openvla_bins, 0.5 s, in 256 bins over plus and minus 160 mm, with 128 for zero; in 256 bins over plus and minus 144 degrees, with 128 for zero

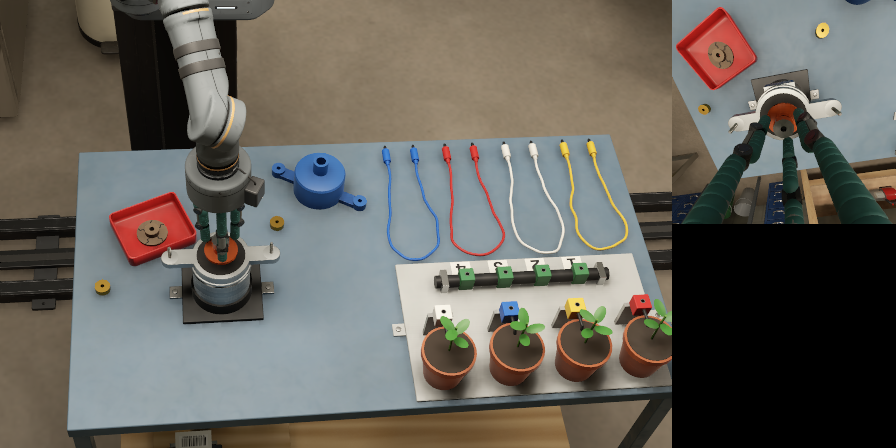R -190 26 1784, -7 59 81, 78 -47 41, 40. Camera 1634, 7 -58 -81

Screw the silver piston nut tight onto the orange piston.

128 128 128 131 101 91 43
